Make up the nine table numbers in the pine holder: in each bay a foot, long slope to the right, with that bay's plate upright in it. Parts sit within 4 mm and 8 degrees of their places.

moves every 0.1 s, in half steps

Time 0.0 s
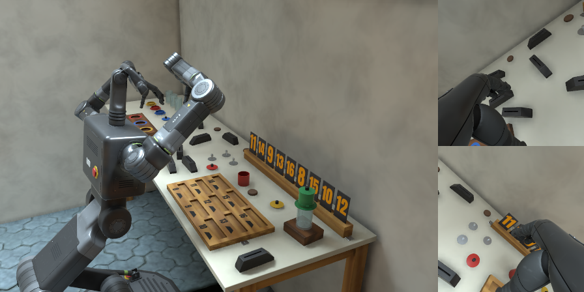C524 R474632663500600500584500554096t515488623i521606624m504606625r487607622l472604602e490599580 L412655741500600500416500446096t515512623i521394624m504394625r487393622l472396602e334658717

R500498497 L500498497
R499492496 L499490496
R496476495502500499500e497488503 L496474495502500499500e499486498
R495456494e494474502 L496456495e497466497
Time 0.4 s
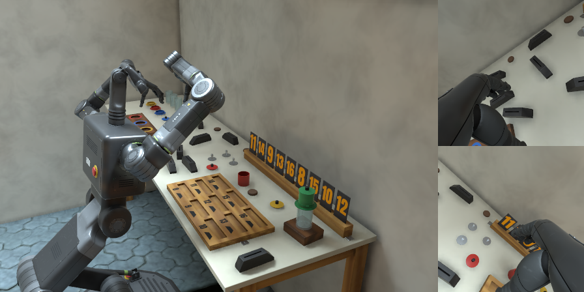C524 R474628662500600500584500554096t515488623i521606624m504606625r487607622l472604602e490598580 L411652741500600500416501446096t515512623i521394624m504394625r487393622l472396602e334656717

R495442494e490462503 L496442495e493446495
R498446494e488462502 L499446496e489438493
R500454497e490464503 L500452497e489444493
R502458499e491464502 L502458499e489448493
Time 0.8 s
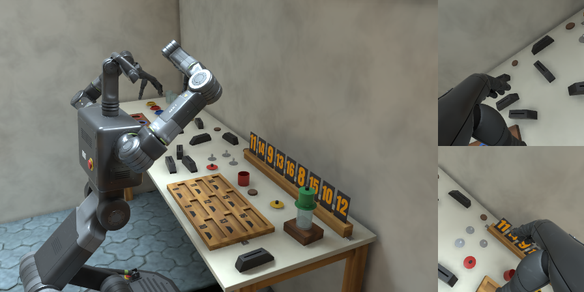C524 R474619662500600500584499554096t515488623i521606624m504606625r487607622l472604602e488590579 L411643740500600500416501446096t515512623i521394624m504394625r487393622l472396602e332644715

R503458500e491462502 L503456500e489446493
R503458500e491462502 L504458499e489442493
R504466499e494466502 L503464497500500500500e492452494
Re498476501 L503480497e499476498
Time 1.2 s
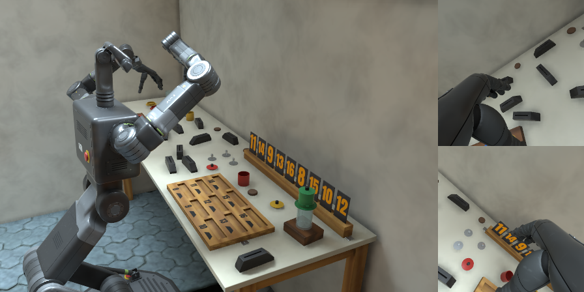C524 R474611662500600500584499554096t515488623i521606624m504606625r487607622l472604602e487583579 L411635741500600500416500446096t515512623i521394624m504394625r487393622l472396602e329632714

R504496499498500501500 L503494500e503498500
Le504508502
hold
hold
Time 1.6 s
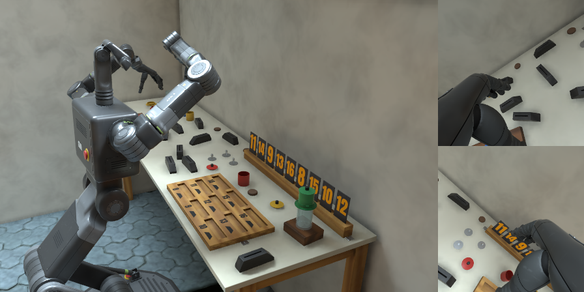C524 R475611663500600499584501554096t515488623i521606624m504606625r487607622l472604602e487582579 L412635741500600500416500447096t515512623i521394624m504394625r487393622l472396602e330632714

hold
hold
R499498496 Lr500503501
Li501500500m501500500r500525500l501510505
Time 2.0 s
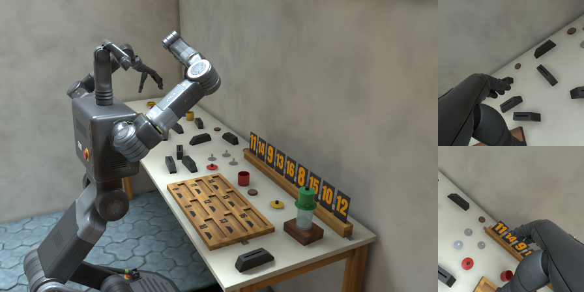C524 R474611662500600500584500554096t515488623i521606624m504606625r487607622l472604602e487582579 L411635741500600500416501446096t515512623i521394624m504394625r487395622l472396602e330632714

Li502500500m502500500r501555484l504540505
Lr502559458l507562484
Li502500500r502539446l506553457
Ll503526456
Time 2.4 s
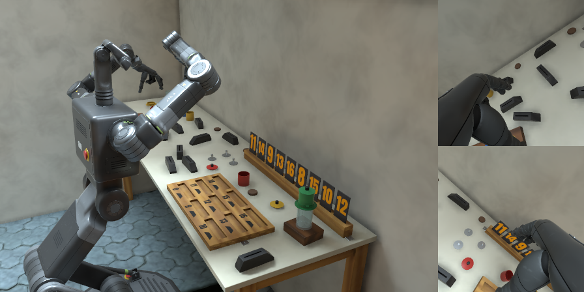C524 R474611662500600500584500554096t515488623i521606624m504606625r487607622l472604602e487582579 L411635741500600500416500446096t515512623i523395624m506394625r489459575l479462578e330632714

Ll500503472
Ll500500492
R503498495 L502500499t500497501i500506501m500503500r500500499l501499496
R513502484 L502512506t500491501i500512501m500509500
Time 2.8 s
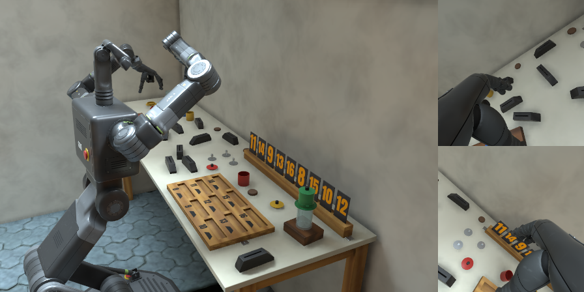C524 R475611662500600500584500554096t515488623i521606624m504606625r487607622l472604602e487582579 L411635741500600500416501446096t515511623i524398625m506395625r490460567l479461561e330632714

R525508468500502500500 L506528516498504501500t500489501i500514501m500512500
R547514447500508500500 L510552531498512501500t500488500i500512500m500512500l500500499
R562518428500516500500 L512570542500518500500t500489500i500510500m500512500
R570522416501520502500 L514584551502520499500t500494500i500504500m500510500
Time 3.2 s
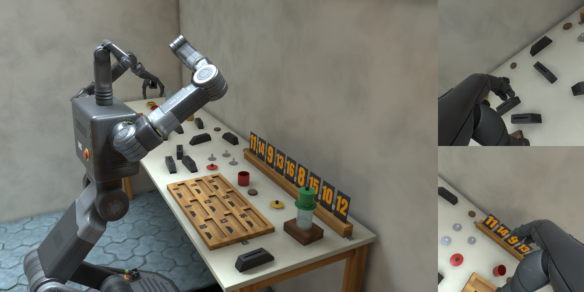C524 R485614651500600500588500548096t515488623i521606624m504606625r487607622l472604602e493584570 L413647748500600499411500454069t515496624i524414626m506411625r490460567l479461560e332641715

R569522412500522500500e532514420 L514588554501522502500t500493500i500503500m500505500
R568522410500524500500e518500413 L514590554501522502500t500495500m500501500r500500499
R567522409500524500500e513502413 L511588553502522499500t500486500i499506500m500504500r500500497l500500498
R564524409500524500500e512514416 L511590553502524499500t500498500i500501500m500502500r501500500l501500500
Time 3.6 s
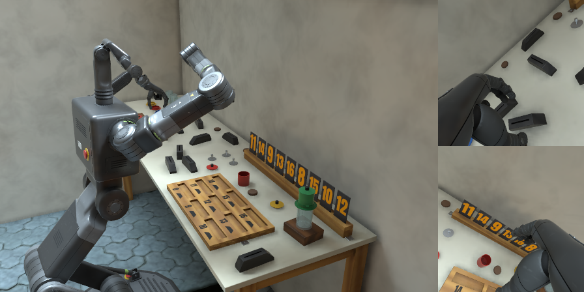C524 R498619633500600501594500533096t515488623i521606624m504606625r487607622l472604602e498586552 L416666760500600499405500469055t515486624i523418626m506416625r490460565l478461559e336650714

R564522409500524500500e512522421 L514588554503524500500t500502500r500500501
R565522407500524500500 L514590554501524502500
R566524404500524500500 L513592549500522500500t500503500
R562524403499524498500 L511590543502520499500i500499500
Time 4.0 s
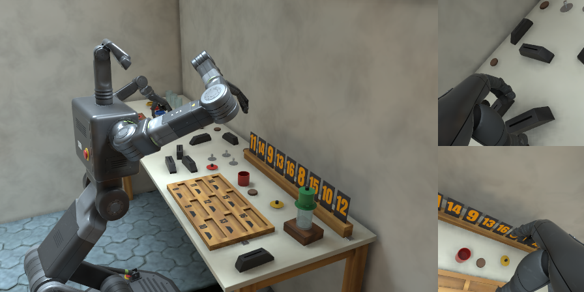C524 R510624617500600501598500518096t515488623i521606624m504606625r487607622l472604602e500592535 L418682769500600499402499483059t515491624i524416626m506416625r490460566l479461560e344657715

R559522402498524501500 L509582535503518500500
R557522404500522500500 L504564520503512500500
R556522402500522500500 L501542507
R555524401499524498500e484532429 L500520500
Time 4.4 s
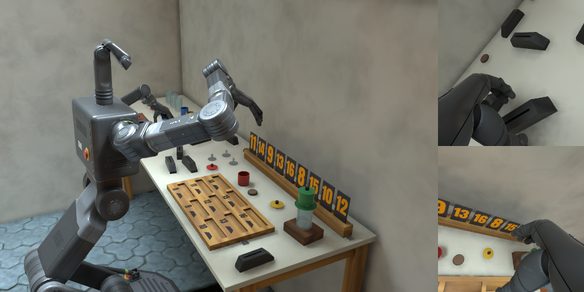C524 R523629596500600501600500500096t515488623i521606624m504606625r487607622l472604602e499600520 L420697774500600500400500492060t515491624i524416626m506416625r490460566l479461560e351662715

R553524399500524500500e479530429 L499504498
R552522401500524500500
R552522398500524500500
R549524397499524498500
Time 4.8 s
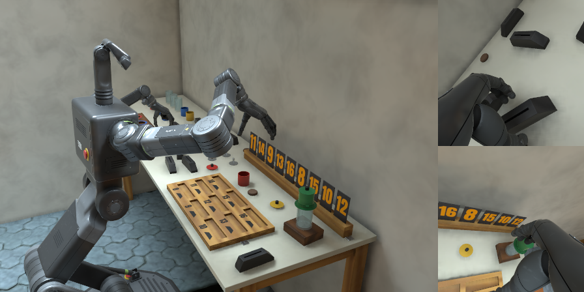C524 R533633578500600501599500485096t515488623i521606624m504606625r487607622l472604602e495606506 L419698774500600500400500491060t515491624i524416626m506416625r490460566l479461560e351662715

R549524397499524498500
R546524397500524500500
R545524396500524500500
R542522398500522500500
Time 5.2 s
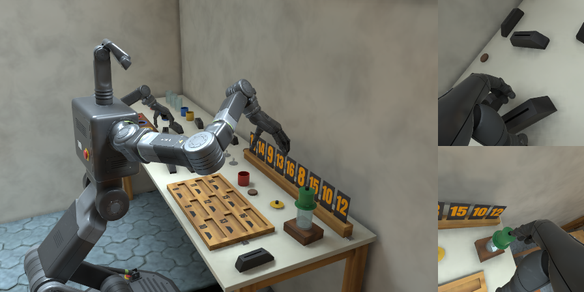C524 R544639555500600501595500467096t515488623i521606624m504606625r487607622l472604602e489615495 L420697774500600500400500491060t515491624i524416626m506416625r490460566l479461560e350662715

R538520409499516498500
R528516428499510498500
R519510452
R509504477500502500500
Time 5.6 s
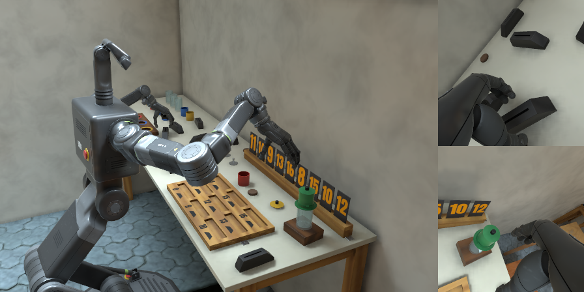C524 R549642542500600501592500462096t515488623i521606624m504606625r487607622l472604602e485620489 L420697774500600500400500491060t515491624i524416626m506416625r490460566l479461560e350662715

hold
hold
hold
hold
hold
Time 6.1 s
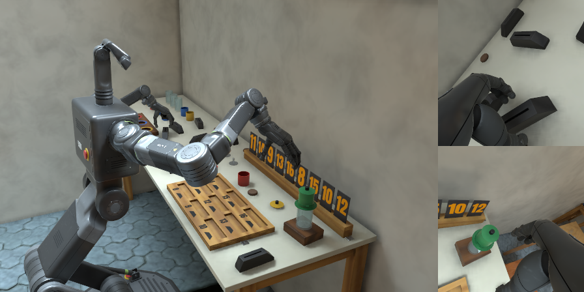C524 R549642542500600501592500461096t515488623i521606624m504606625r487607622l472604602e484620489 L420697774500600500400500491060t515491624i524416626m506416625r490460566l479461560e350662715

R500496500 L502496499
hold
hold
hold
L501508502500502500500
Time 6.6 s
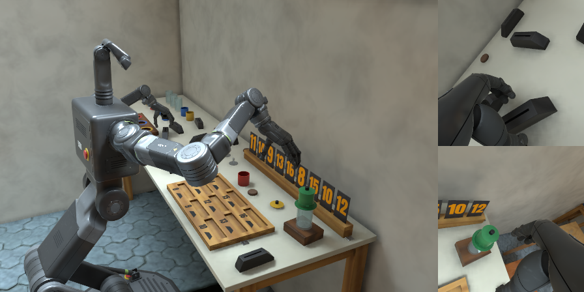C524 R549642542500600501592500461096t515488623i521606624m504606625r487607622l472604602e484620489 L420697774500600500400500491060t515491624i524416626m506416625r490460566l479461560e351662715

L504518505
L504528505
L501532502499500498500
L500536500
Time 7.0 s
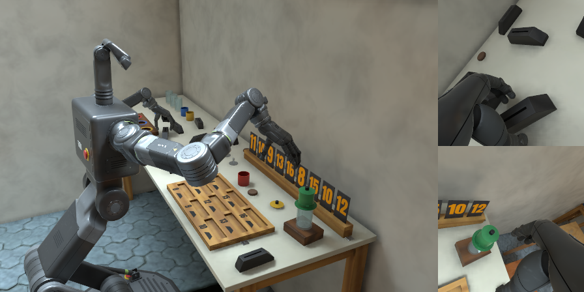C524 R549642542500600501592500461096t515488623i521606624m504606625r487607622l472604602e484620489 L420702775500600500400500492060t515491624i524416626m506416625r490460566l479461560e352664714

L500534500500500500500
L499522498
hold
hold
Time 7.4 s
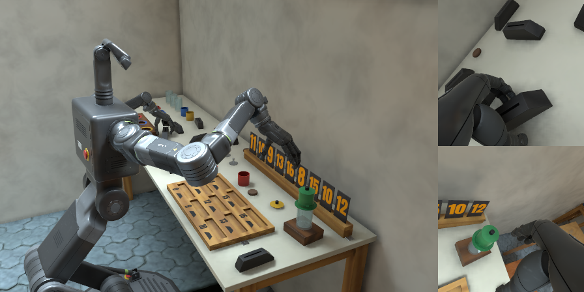C524 R549642542500600501592500461096t515488623i521606624m504606625r487607622l472604602e484620489 L420707775500600500400500492060t515491624i524416626m506416625r490460566l479461560e353666713

hold
hold
L500498500t500495500i500504500m500505500
hold
Lt500495500i500505500m500505500
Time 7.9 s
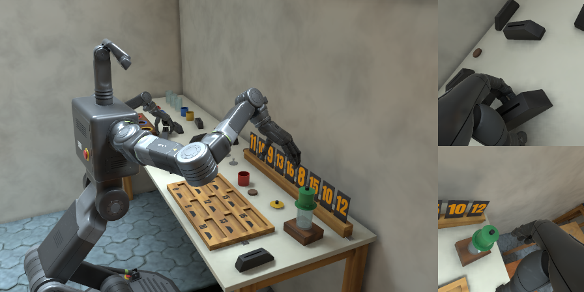C524 R549642542500600501592500461096t515488623i521606624m504606625r487607622l472604602e484620489 L420707775500600500400500492053t515488624i524418626m506420625r490460566l479461560e353665713

Lt500496500i500505500m501505500
Lt500496500i500505500m501505500
Lt500496500i500505500m500505500
Lt500496500i500505500m500505500
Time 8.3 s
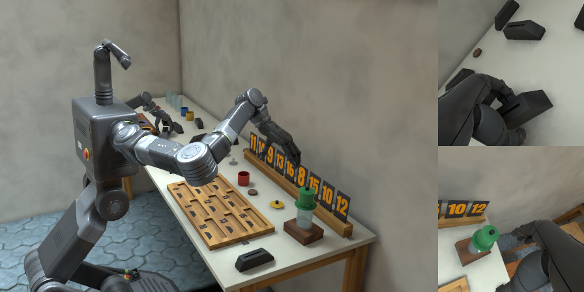C524 R549642542500600501592500461096t515488623i521606624m504606625r487607622l472604602e484620489 L420707775500600500400500492042t515482624i524425626m506426625r490460566l479461560e353665713

Lt500496500i500506500m500505500
Lt500496500i500506500m500505500
Lt500496500i500506500m500505500
Lt500496500i500506500m500506500
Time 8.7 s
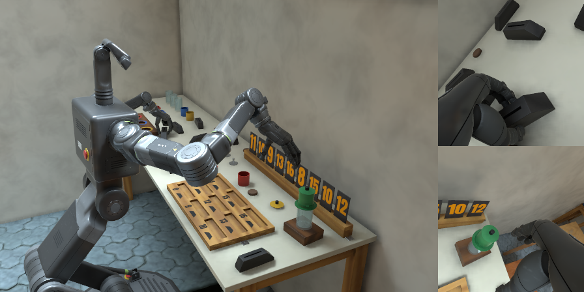C524 R549642542500600501592500461096t515488623i521606624m504606625r487607622l472604602e484620489 L420707775500600500400500492031t515478625i524432626m506432626r490460566l479461560e353665713

Lt500495500i500506500m500506500
Lt500499500i500502500m500501500
Lt500492498i499503498m500502498r500500499l500500499
Lt501485496i499506498m499505497r500500497l500500497
Lt501481495i499508497m499508496
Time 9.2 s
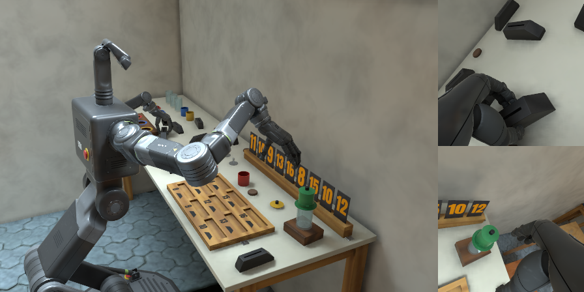C524 R549642542500600501592500461096t515488623i521606624m504606625r487607622l472604602e484620489 L420707775500600500400500492029t515477624i524434625m507433625r490460566l479461559e353665713

L500488500t501483496r500500497
L500472500i499510497m500509497r500500497l501499497
L502444496500498500500i499509498
L505420485500492500500r500500497
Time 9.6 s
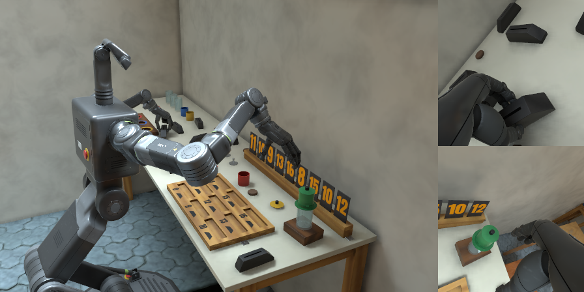C524 R549642542500600501592500461096t515488623i521606624m504606625r487607622l472604602e484620489 L420704775500600500400500492027t515476624i524434625m506434625r490460562l479461556e352664714

L513414463500484500500t501483496r500499497l500500498
L522430431500476500500
L532454405499470498500r500499497l500500498
L537476392499468498500
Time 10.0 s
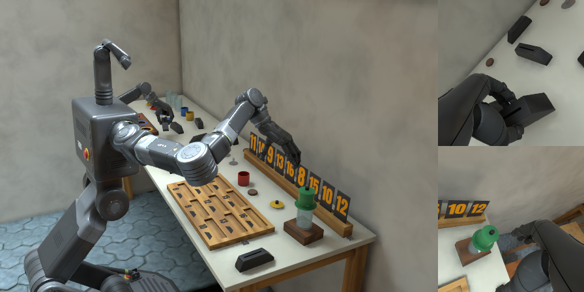C524 R549642542500600501592500461096t515488623i521606624m504606625r487607622l472604602e484620489 L425688763500600500403500477027t515476624i524434625m506434625r490459559l479460553e343661713

L540490390497470500500
L540496390498470501500t502483496r500499499l500499499e490520488
L540498392500470500500
L539500395499470498500
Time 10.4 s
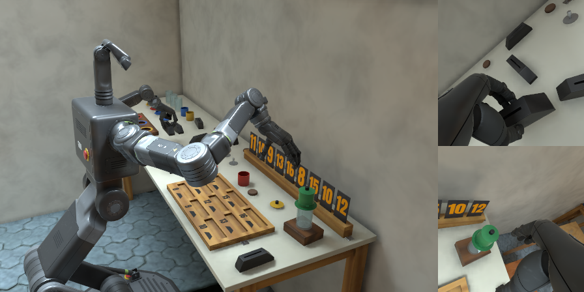C524 R549642542500600501592500461096t515488623i521606624m504606625r487607622l472604602e484620489 L432687741500600500410500457027t515476624i524434625m506434625r490458557l478459552e340664710

L534498410499474498500r500499499l500499499
L524498435497484500500
L513498460497492500500
L506498482
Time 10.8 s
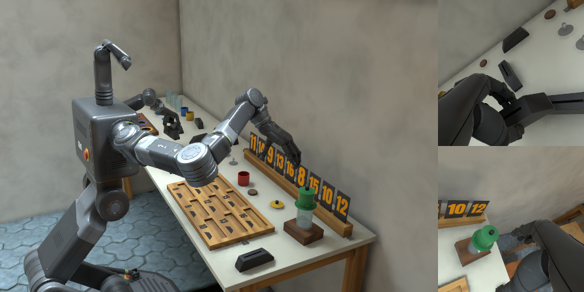C524 R549642542500600501592500461096t515488623i521606624m504606625r487607622l472604602e485620489 L438687726500600499416500445027t515476624i524434625m506434625r490458556l478458551e344668710

hold
hold
hold
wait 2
L500500503
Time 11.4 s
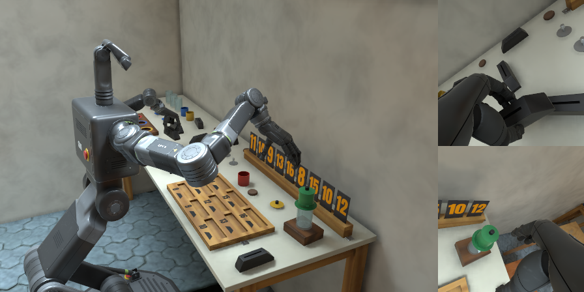C524 R549642542500600501592500461096t515488623i521606624m504606625r487607622l472604602e484620489 L438687726500600499416500445027t515476624i524434625m506434625r490458556l478458551e345669710

hold
hold
hold
B501499497
B502495488
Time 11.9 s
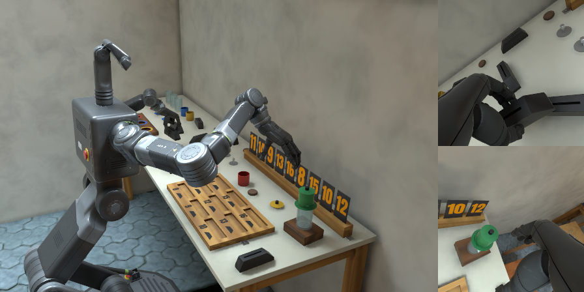C524 R549642541500600501592500461096t515488623i521606624m504606625r487607622l472604602e484620489 L439687726501600499416500446027t515476624i524434625m506434625r490458556l478458551e345669710

B504490475
L503498497501500502500 B507485462
B509481451
L503498497 B510477441
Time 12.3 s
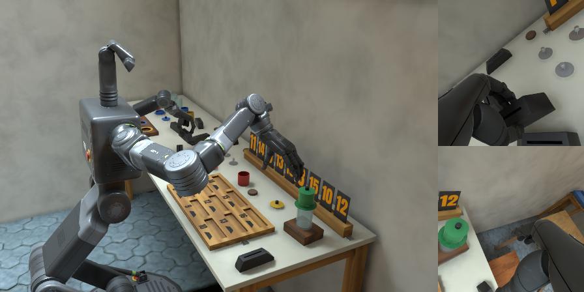C524 R548642522501600501588500452096t515488623i521606624m504606625r487607622l472604602e479620476 L457687717500600499411500454027t515476624i524434625m506434625r490458556l478458551e363669710

B511474432
B512472427
B512470424
B512469423
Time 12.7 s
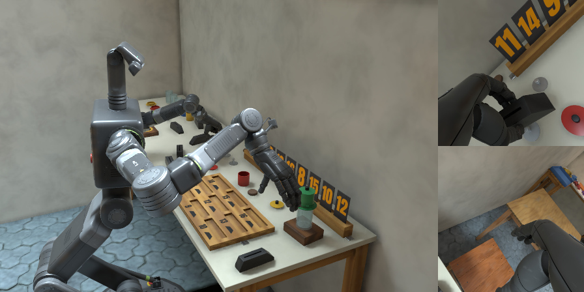C524 R541642483501600501575500434096t515488623i521606624m504606625r487607622l472604602e462620452 L493688693500600499403500474027t515476624i524434625m506434625r490458556l478458551e399669706

B512471426
B511473430
B510475436
B509478443
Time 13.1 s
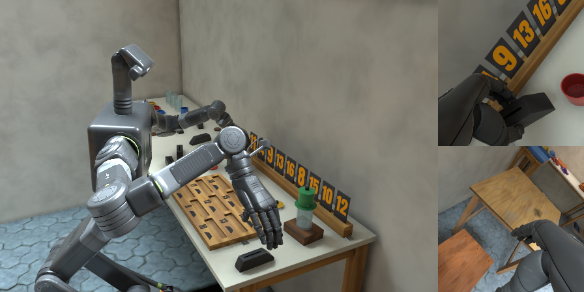C524 R522642442501600501558500418096t515488623i521606624m504606625r487607622l472604602e442620433 L525687657499600500400499497027t515476624i524434625m506434625r490458556l478458551e434669694

B508483455
B506488467
B504492479
hold
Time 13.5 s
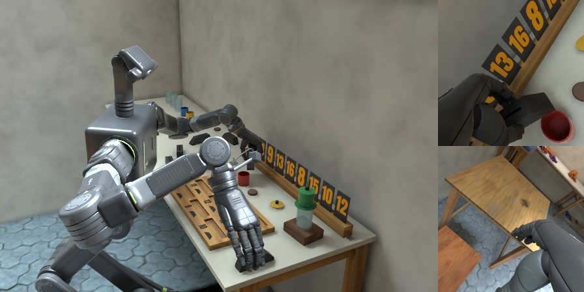C524 R513642428501600501550500414096t515488623i521606624m504606625r487607622l472604602e430620425 L535687642499600500400499506027t515476624i524434625m506434625r490458556l478458551e450668685

hold
L498498501 B500500500
L503498485500498500500
L504498462500494500500
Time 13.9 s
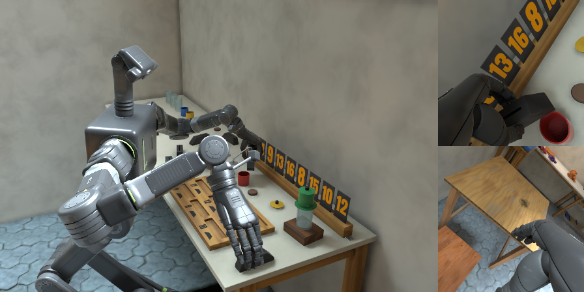C524 R513642428501600500550500414096t515488623i521606624m504606625r487607622l472604602e430620425 L535687641500600500400500505027t515476624i524434625m506434625r490458556l478458551e451669685

L507498434500486500500m500507498
L507500413500480500500
L502500398500474500500
L494498392500472500500
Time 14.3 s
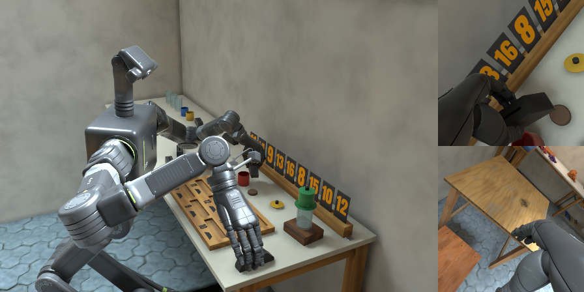C524 R513642428501600500550500414096t515488623i521606624m504606625r487607622l472604602e430620425 L536688623499600499400499490027t515476624i524434625m507434625r490458556l478458551e463676674

L480496393502472499500
L468498398502472499500
L460500416500476500500e550508442
L455500435500480500500e557446499
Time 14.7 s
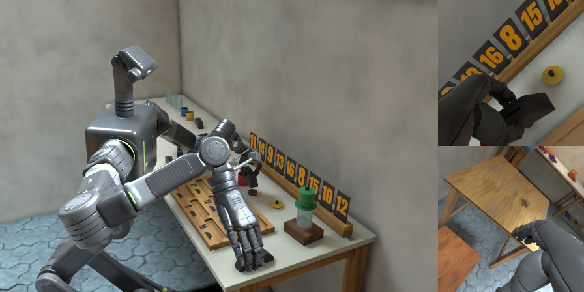C524 R513642428501600501550500414096t515488623i521606624m504606625r487607622l472604602e430620425 L530688603500600500404500473027t515476624i524434625m507434625r490458556l478458551e476682658

L453504451500482500500e568392534
L451524458498478501500e566390525
L452546459497478503500e557416496
L464554470500482503500e539446487
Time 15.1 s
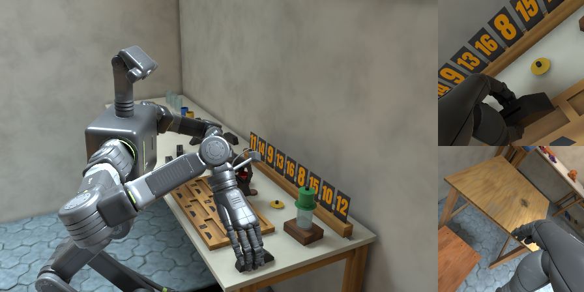C524 R513642428501600500550500414096t515488623i521606624m504606625r487607622l472604602e430620425 L520694594501600500409501459027t515476624i524434625m507434625r490458556l478458551e488663661

L483548486e519470494
L494530500e504486502
L498512504e501496504
Le501498502
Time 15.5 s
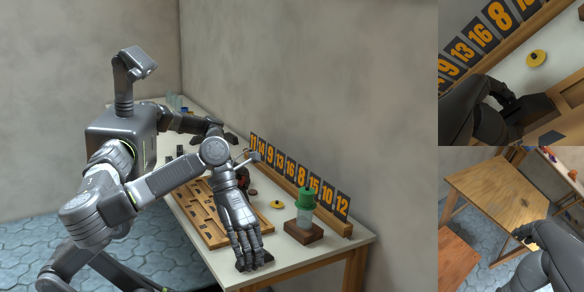C524 R513642428501600501550500414096t515488623i521606624m504606625r487607622l472604602e430620425 L519699593500600500410500457027t515476624i524434625m507434625r490458556l478458551e491659661

hold
hold
hold
L495502497
L490508495501500502500e508496491
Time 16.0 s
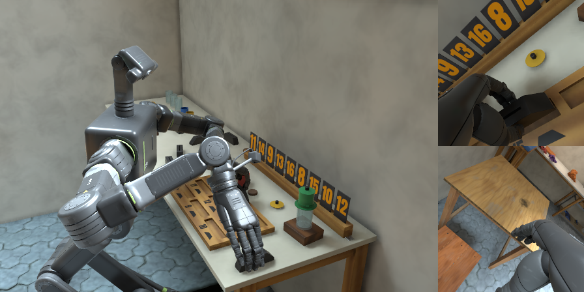C524 R513642428501600501550500414096t515488623i521606624m504606625r487607622l472604602e430620425 L519699593500600500410500457027t515476624i524434625m507434625r490458556l478458551e491659660

L492508497e509490492
L497506500e507486499
L498510501e503494500
L498512501
